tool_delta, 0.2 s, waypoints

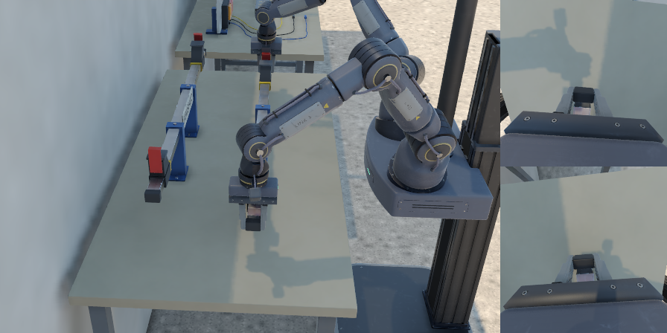R 64 882 2089, 1 99 14, 100 0 -6, 36. L 12 883 1148, 0 100 -1, -100 0 6, 36. Base. Camera 971, 0 53 85, 100 -1 0

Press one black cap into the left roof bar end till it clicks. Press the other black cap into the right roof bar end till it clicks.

R491500499500500500490 L491500500500500500490 B500500500
